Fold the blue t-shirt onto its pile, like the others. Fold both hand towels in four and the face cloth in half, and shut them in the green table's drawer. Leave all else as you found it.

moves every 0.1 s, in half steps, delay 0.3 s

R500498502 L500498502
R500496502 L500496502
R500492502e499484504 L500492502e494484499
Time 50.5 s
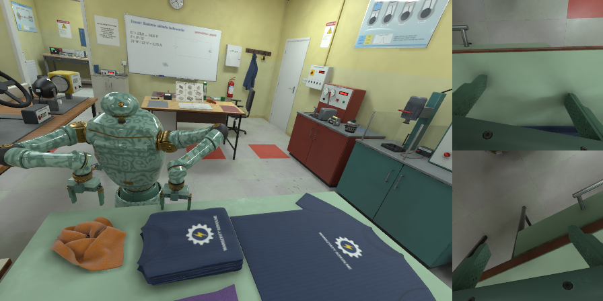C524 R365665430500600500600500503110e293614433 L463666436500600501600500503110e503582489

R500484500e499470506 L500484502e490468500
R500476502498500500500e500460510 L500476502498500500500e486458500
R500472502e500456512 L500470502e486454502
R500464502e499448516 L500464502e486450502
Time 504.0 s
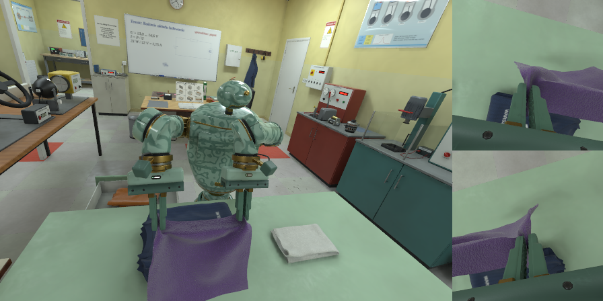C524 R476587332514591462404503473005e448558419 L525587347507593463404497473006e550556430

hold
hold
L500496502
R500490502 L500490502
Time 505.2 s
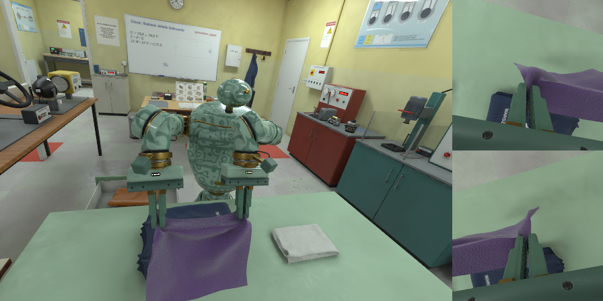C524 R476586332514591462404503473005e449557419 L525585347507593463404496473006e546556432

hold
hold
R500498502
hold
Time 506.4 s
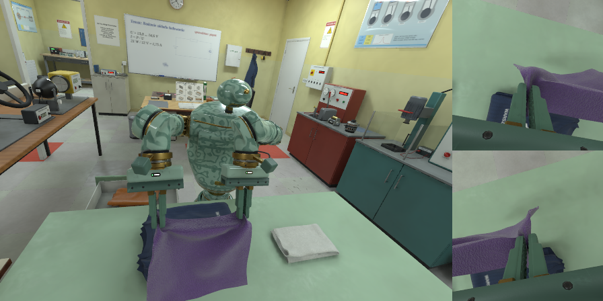C524 R476585332514591462404503473005e449557419 L525585347507593463404497473006e546556432

B483528513
B479534516
B476539518
B473544520
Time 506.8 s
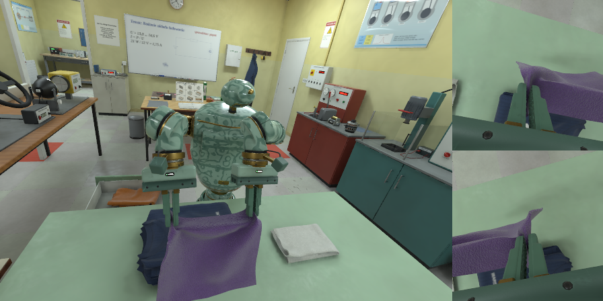C524 R485586336515591462404504471005e455557422 L534585352508593463404497471006e552556436

B471548521
B470550523
B469551523
B469550523
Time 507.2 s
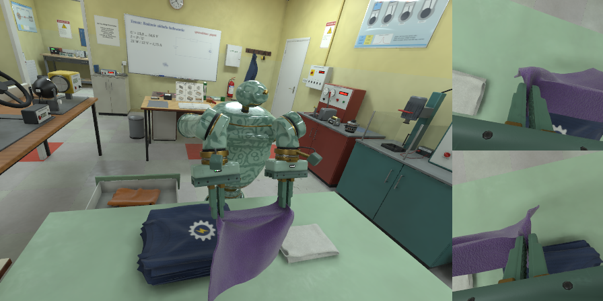C524 R512586346517591463406504466005e476557430 L559585365510593464406497466006e571556449

B470548522
B472545521
B475541519
B479536516
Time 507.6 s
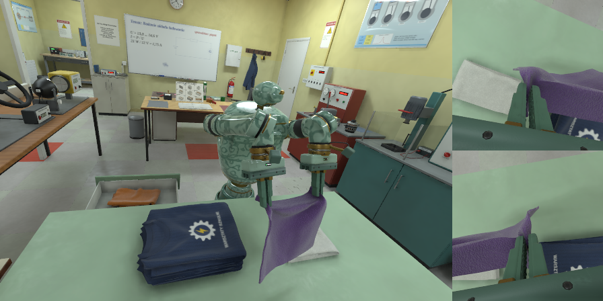C524 R544585362519591464409503460005e502557442 L590585384512593464409496459006e596556468

B483529513
B487522510
B491514507
B496507503
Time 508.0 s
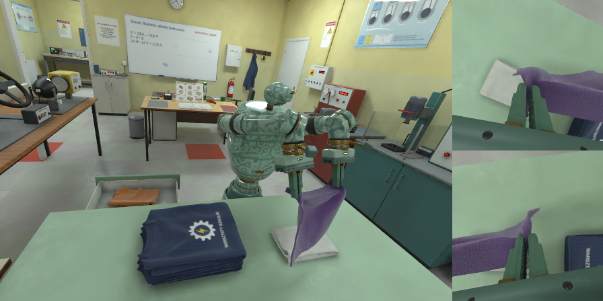C524 R569585375521591465411503455005e523557454 L613585399514593465411496455006e616556485

hold
hold
hold
hold
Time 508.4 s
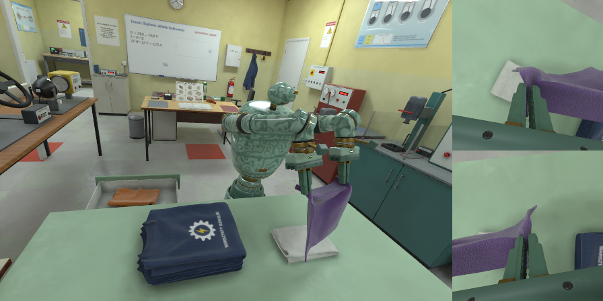C524 R576585380522591465412503454005e531557459 L620585405515593465412496453006e623556491

hold
hold
hold
hold
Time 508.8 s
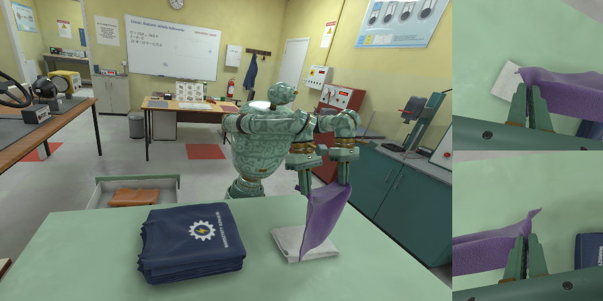C524 R576585379522591466412503454005e531557459 L620585404515593465412497453006e623556491

hold
hold
hold
hold
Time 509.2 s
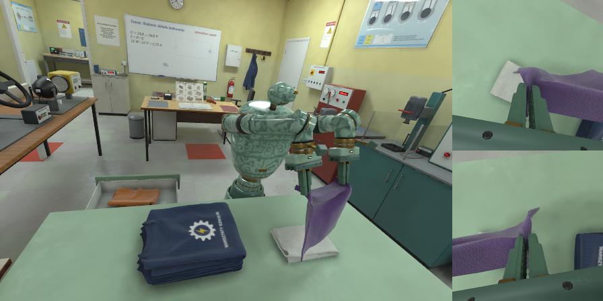C524 R576585379522591466412503454005e531557459 L620585404515593465412497453006e623556491

hold
hold
hold
hold
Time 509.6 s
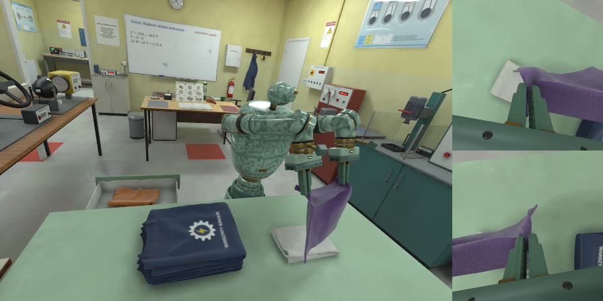C524 R575585379522591466412503454005e531557459 L620585404515593465412497453006e623556491

hold
hold
hold
hold
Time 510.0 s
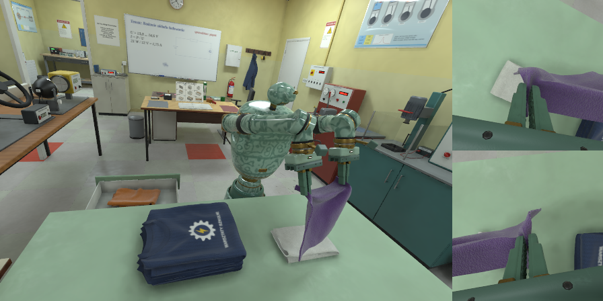C524 R575585379522591466412503454005e531557459 L620585404515593465412497453006e623556491

hold
hold
hold
hold
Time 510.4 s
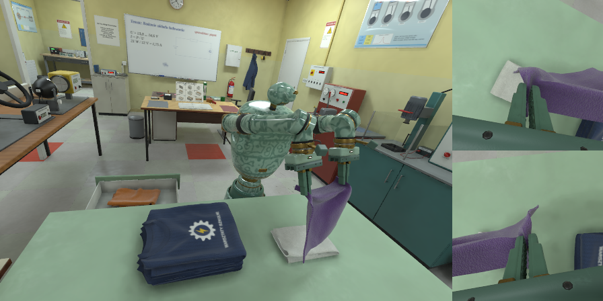C524 R576585379522591466412503454005e531557459 L620585404515593465412497453006e623556491

hold
hold
hold
hold
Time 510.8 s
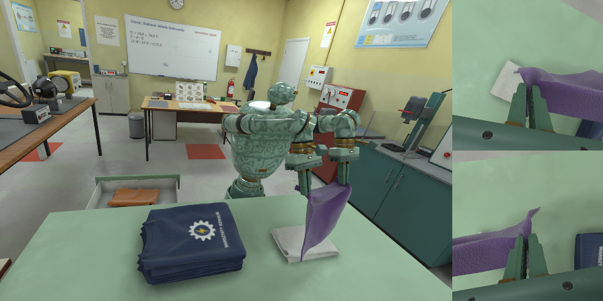C524 R576585379522591466412503454005e531557459 L620585404515593465412497453006e623556491

hold
hold
hold
R503498517502502500500 L505496509500502500500e548482502
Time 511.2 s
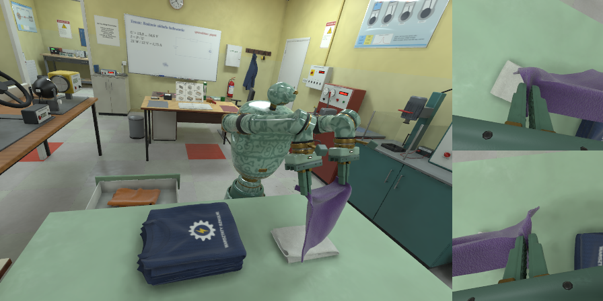C524 R576585379522591466412503454005e531557459 L620585404515593465412497453006e623556491

R506498534 L510498522502504500500
R511498553504504503500 L519498542504504503500
R513498567506506503500 L519498554506506503500
R510498575508506503500 L518498560508508503500
